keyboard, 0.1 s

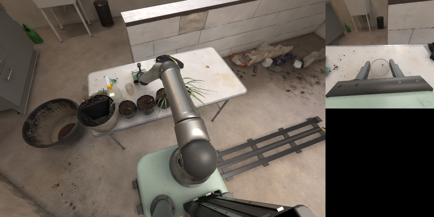R -215 815 828, -39 44 81, 90 1 43, 55. Base. Camera 1475, 0 86 50, 100 0 0

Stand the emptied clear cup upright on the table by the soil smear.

> z22
